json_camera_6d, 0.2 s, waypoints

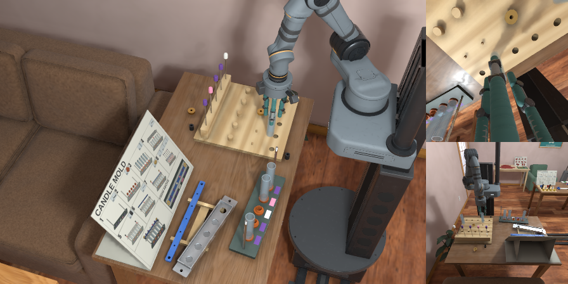R 217 -95 1843, 0 63 78, 18 -76 62, 43. Base. Camera 1498, -1 -62 -78
{"arm": {"position": [0.217, -0.095, 1.843], "rotation": [-0.983, -0.142, 0.118, 0.185, -0.764, 0.618], "gripper": 0.043}, "base": [0.000, 0.000, 0.000]}

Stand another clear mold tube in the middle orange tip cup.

{"arm": {"position": [0.217, -0.095, 1.843], "rotation": [-0.983, -0.141, 0.118, 0.184, -0.764, 0.618], "gripper": 0.019}, "base": [0.000, 0.000, 0.000]}
